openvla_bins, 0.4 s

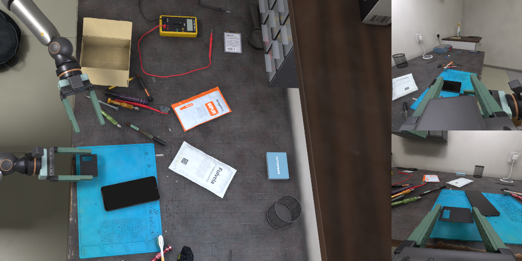R -317 100 1577, 92 4 39, 11 93 -36, 69. L -292 -16 1475, 37 93 -9, -87 31 -38, 61. Camera 1574, 16 -37 -91

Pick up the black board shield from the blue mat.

139 113 99 156 118 128 213 128 128 128 128 128 128 194
